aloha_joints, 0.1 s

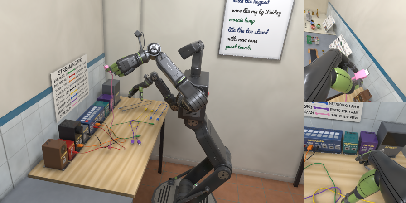R joints 19 17 4 127 29 -100 41, 468 -214 981, 13 46 -88, 95 -30 -2, 96, tips 15 -12 123, 21 106 124, 4 106 125, -13 107 122, -28 104 102. L joints 26 116 19 101 81 -79 112, 400 500 1439, 85 -16 -50, -18 -98 0, 8, tips 16 -30 124, 16 -60 125, 7 -45 63, -10 -43 56, -22 -42 51. Torso joints 442. Base. Camera -31 1621 1826, 18 -89 -42, -98 -21 4
[0.462, 2.020, 0.340, 1.761, 1.414, -1.376, 1.955, 0.08, 0.016, -0.030, 0.124, 0.016, -0.060, 0.125, 0.007, -0.045, 0.063, -0.010, -0.043, 0.056, -0.022, -0.042, 0.051, 0.325, 0.305, 0.075, 2.208, 0.504, -1.739, 0.712, 1.00, 0.015, -0.012, 0.123, 0.021, 0.106, 0.124, 0.004, 0.106, 0.125, -0.013, 0.107, 0.122, -0.028, 0.104, 0.102, 0.442, 0.000, 0.000, 0.000]

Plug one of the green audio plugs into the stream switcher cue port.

[0.463, 2.020, 0.340, 1.761, 1.414, -1.377, 1.954, 0.00, 0.017, -0.043, 0.120, 0.018, -0.047, 0.120, 0.007, -0.045, 0.063, -0.010, -0.043, 0.056, -0.021, -0.042, 0.051, 0.325, 0.305, 0.075, 2.208, 0.504, -1.739, 0.712, 1.00, 0.015, -0.012, 0.123, 0.021, 0.106, 0.124, 0.004, 0.106, 0.125, -0.013, 0.107, 0.122, -0.028, 0.104, 0.102, 0.442, 0.000, 0.000, -0.001]
